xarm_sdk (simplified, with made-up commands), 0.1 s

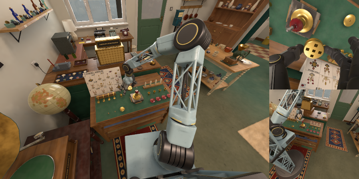R 660 156 204, 2 1 -100, -55 84 0, 50, tips 0 -38 175, 30 95 176, 0 34 178, -30 103 173. Base. Head -8 49. Camera 18 193 910, 65 -9 -75, -14 -99 0
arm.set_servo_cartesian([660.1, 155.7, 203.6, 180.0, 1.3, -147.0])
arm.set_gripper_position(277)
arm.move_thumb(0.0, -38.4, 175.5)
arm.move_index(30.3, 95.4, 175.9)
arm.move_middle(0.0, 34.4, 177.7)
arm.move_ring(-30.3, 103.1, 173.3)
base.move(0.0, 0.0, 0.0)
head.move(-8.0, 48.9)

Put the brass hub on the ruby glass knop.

arm.set_servo_cartesian([661.1, 119.2, 238.7, 180.0, 1.3, -150.5])
arm.set_gripper_position(194)
arm.move_thumb(0.0, -23.2, 171.7)
arm.move_index(30.3, 95.1, 176.0)
arm.move_middle(0.0, 12.2, 171.6)
arm.move_ring(-30.3, 108.7, 170.0)
head.move(-8.1, 48.9)
